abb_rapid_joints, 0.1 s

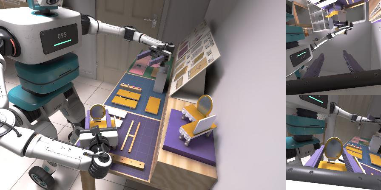R joints 64 34 -78 54 -27 105 -107, 414 -113 926, -60 79 -11, 79 61 0, 65. L joints 72 54 -71 67 -11 93 89, 478 195 1085, -23 -97 0, 97 -23 0, 70. Torso joints 327. Base. Camera 734 -554 1441, -24 77 -59, 91 40 15
T_ROB_R: MoveAbsJ [63.9,33.8,-78.1,54.0,-26.7,105.1,-107.5], vmax, fine, tool0;
T_ROB_R: g_MoveTo 64.5;
T_ROB_L: MoveAbsJ [71.7,54.4,-71.4,66.6,-11.4,92.6,88.9], vmax, fine, tool0;
T_ROB_L: g_MoveTo 69.9;
Set_torso [327.2];
Set_base [0.0,0.0,0.0];

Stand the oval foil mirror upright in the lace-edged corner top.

T_ROB_R: MoveAbsJ [62.9,33.4,-78.2,53.6,-27.2,104.7,-108.5], vmax, fine, tool0;
T_ROB_R: g_MoveTo 54.5;
Set_base [-0.1,0.0,0.0];
